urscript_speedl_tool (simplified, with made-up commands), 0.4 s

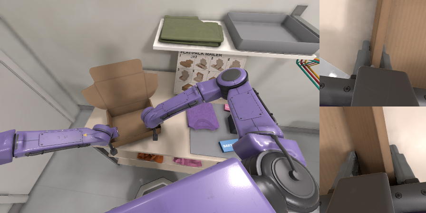R -28 666 363, 4 93 37, 95 -15 28, 56. L -268 661 291, -15 90 42, 94 0 33, 13. Base. Head -20 54. Camera 1470, 0 81 59, 100 0 0

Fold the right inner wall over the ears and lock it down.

right: speedl(in_tool([0.000, 0.000, 0.001, -0.01, 0.00, 0.01]), a=5)
right: rq_move(132)
left: speedl(in_tool([0.000, 0.000, 0.000, 0.00, 0.00, 0.00]), a=5)
left: rq_move(254)
set_base([0.000, 0.000, 0.000])
set_head([0.00, 0.00])
